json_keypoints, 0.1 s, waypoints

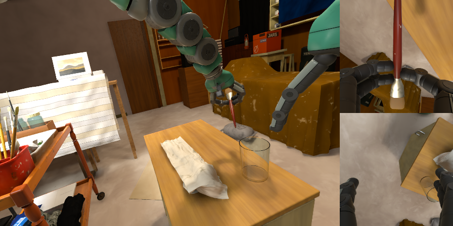R 680 -195 261, 0 0 -100, -24 97 0, 126, tips 0 -75 146, 12 74 147, -12 74 147. L 875 138 193, 55 4 -83, -51 80 -30, 7, tips 0 14 129, 12 -11 130, -12 -10 130. Camera 417 -241 374, 43 85 -30, 85 -50 -18
{"right": {"points": [680.5, -195.4, 380.7, 698.1, -266.2, 260.7, 662.6, -124.5, 260.7], "thumb": [0.0, -74.9, 145.6], "index": [11.5, 73.6, 146.7], "middle": [-11.5, 73.6, 146.7]}, "left": {"points": [808.9, 133.1, 292.7, 868.3, 148.7, 188.7, 882.2, 126.9, 197.0], "thumb": [0.0, 13.7, 129.0], "index": [11.5, -11.1, 130.4], "middle": [-11.5, -10.2, 130.5]}}

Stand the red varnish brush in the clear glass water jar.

{"right": {"points": [680.3, -195.3, 380.6, 698.0, -266.2, 260.6, 662.4, -124.4, 260.6]}, "left": {"points": [790.6, 90.8, 317.3, 878.3, 90.2, 234.8, 881.5, 71.4, 240.7], "thumb": [0.0, 8.6, 126.9], "index": [11.5, -6.4, 128.3], "middle": [-11.5, -5.6, 128.4]}}
